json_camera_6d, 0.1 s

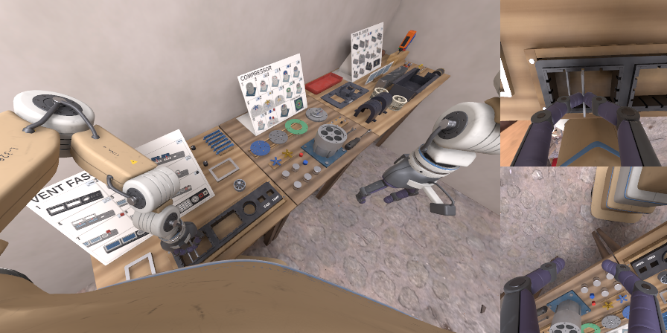R 322 84 426, 0 58 81, -100 1 -1, 50, tips 0 -34 146, 0 33 147. L -184 258 533, 5 64 77, 79 -50 36, 0, tips 0 7 145, 0 -7 146. Base. Camera 648, 0 -58 -81
{"right": {"position": [0.322, 0.084, 0.426], "rotation": [0.014, 0.812, -0.583, -1.000, 0.013, -0.006], "gripper": 0.050, "thumb": [0.000, -0.034, 0.146], "index": [0.000, 0.033, 0.147]}, "left": {"position": [-0.184, 0.258, 0.533], "rotation": [-0.613, -0.588, 0.528, 0.789, -0.497, 0.362], "gripper": 0.000, "thumb": [0.000, 0.007, 0.145], "index": [0.000, -0.007, 0.146]}, "base": [0.000, 0.000, 0.000]}

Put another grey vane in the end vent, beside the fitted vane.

{"right": {"position": [0.322, 0.084, 0.426], "rotation": [0.014, 0.812, -0.583, -1.000, 0.013, -0.005], "gripper": 0.050, "thumb": [0.000, -0.034, 0.146], "index": [0.000, 0.033, 0.146]}, "left": {"position": [-0.184, 0.258, 0.534], "rotation": [-0.609, -0.594, 0.525, 0.793, -0.461, 0.399], "gripper": 0.000, "thumb": [0.000, -0.007, 0.138], "index": [0.000, 0.014, 0.134]}, "base": [0.000, 0.000, 0.001]}
